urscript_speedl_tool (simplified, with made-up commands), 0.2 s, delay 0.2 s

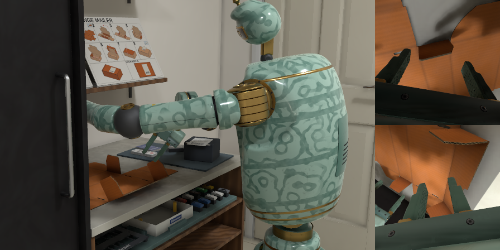R -115 423 1532, -56 83 8, 81 56 -16, 34. L -383 459 1505, -15 98 14, -54 -20 82, 84. Base. Camera 544, 0 21 98, 100 -1 0

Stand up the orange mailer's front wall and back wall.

right: speedl(in_tool([-0.032, 0.094, 0.027, 0.22, 0.03, 0.40]), a=5)
right: rq_move(176)
left: speedl(in_tool([0.005, -0.003, 0.005, 0.08, 0.05, -0.52]), a=5)
left: rq_move(61)
set_base([0.000, 0.000, 0.00])
